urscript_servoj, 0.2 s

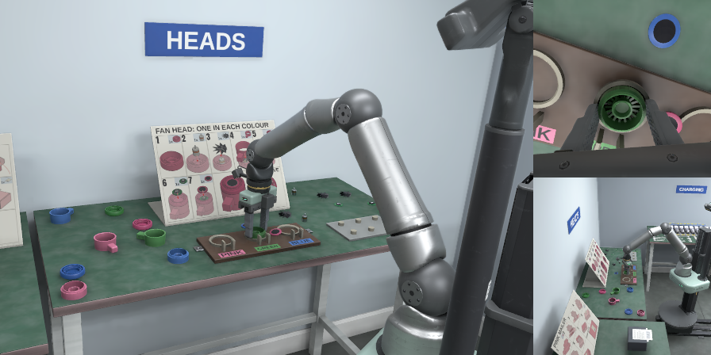R joints 15 32 1 93 -1 55 -12, 575 -134 34, 0 0 -100, -3 -100 0, 53. Torso joints 381. Base. Camera -229 933 644, 56 -76 -32, -79 -61 6
servoj([0.2602, 0.5649, 0.0201, 1.6156, -0.0137, 0.9647, -0.2068])
rq_move(133)
set_torso([0.381])
set_base([0.000, 0.000, 0.0000])

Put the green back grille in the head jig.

servoj([0.2601, 0.5658, 0.0201, 1.6168, -0.0139, 0.9625, -0.2066])
rq_move(98)
set_base([0.000, 0.000, -0.0001])
